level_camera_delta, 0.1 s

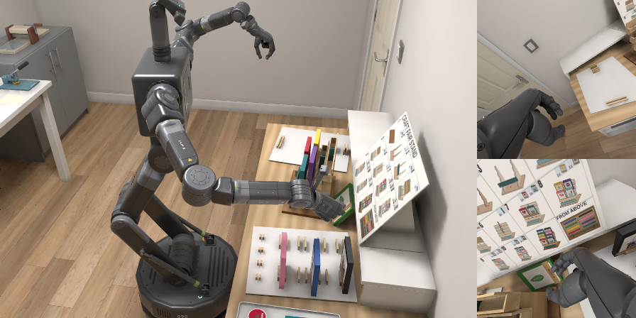R 308 976 1153, 23 50 84, 79 41 -46, 30, tips 15 24 125, 24 69 125, 6 69 125, -10 40 66, -21 39 59. L 108 767 1934, 0 100 0, -100 0 3, 16, tips 15 -31 124, 24 -62 126, 6 -63 125, -10 -40 66, -21 -39 60. Base. Camera 1128, -1 57 82, 100 1 0

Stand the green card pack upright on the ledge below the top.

R500528500500501499501t500500500i500500500m500500500r500500499l500500500 L500500500500500500499t500500500r500500500l500501500 B500500500
